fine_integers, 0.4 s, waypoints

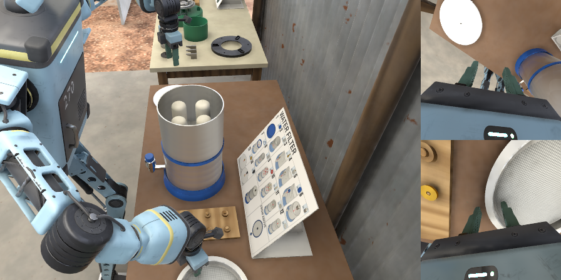R 417 -364 22, 0 0 -100, 55 -84 0, 44. L 359 325 327, 0 0 -100, 44 -90 0, 55. Base. Camera 461 -796 962, 3 72 -69, 100 -5 -1
41657,-36425,2178,-30072,-8976,36,4411,35910,32504,32743,-30580,-7132,40,5492,0,0,0

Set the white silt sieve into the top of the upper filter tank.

41658,-36416,2243,-30079,-8973,28,11,35894,32488,32704,-30579,-7134,46,5492,24,-7,-3
